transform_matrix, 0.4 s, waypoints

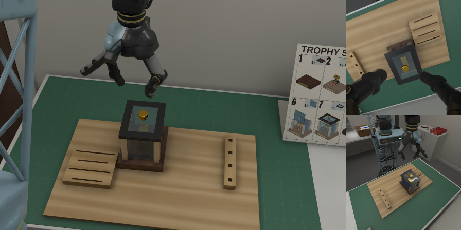R 647 2 312, 1 0 -100, 22 98 0, 59, tips 0 -42 175, 30 122 159, 0 40 178, -30 119 162. Camera -83 -277 963, 70 17 -70, 27 -96 3
matrix: -0.975 0.221 0.007 0.647 0.221 0.975 0.002 0.002 -0.006 0.004 -1.000 0.312; gripper: 0.059; thumb: 0.000 -0.042 0.175; index: 0.030 0.122 0.159; middle: 0.000 0.040 0.178; ring: -0.030 0.119 0.162

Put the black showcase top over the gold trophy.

matrix: -0.975 0.221 -0.005 0.641 0.221 0.975 0.001 0.002 0.006 0.000 -1.000 0.309; gripper: 0.060; thumb: 0.000 -0.043 0.175; index: 0.030 0.126 0.156; ring: -0.030 0.125 0.157
